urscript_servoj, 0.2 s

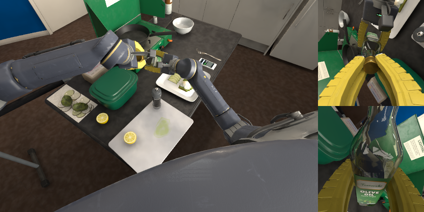R joints 14 25 -8 102 -134 46 -90, 692 -237 196, 82 52 -23, 50 -45 74, 60. L joints 77 12 -86 108 -163 79 -34, 601 -165 300, 54 -50 -68, -70 18 -69, 18. Camera 85 -28 732, 50 -22 -84, -40 -92 0
servoj([0.2521, 0.4378, -0.1440, 1.7836, -2.3378, 0.8035, -1.5686]) # right
rq_move(117) # right
servoj([1.3397, 0.2088, -1.4943, 1.8802, -2.8528, 1.3833, -0.6017]) # left
rq_move(212) # left

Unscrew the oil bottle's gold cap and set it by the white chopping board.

servoj([0.2504, 0.4391, -0.1436, 1.7880, -2.3359, 0.7999, -1.5723]) # right
rq_move(141) # right
servoj([1.3290, 0.2077, -1.4825, 1.8813, -2.8632, 1.3954, -0.1371]) # left
rq_move(248) # left
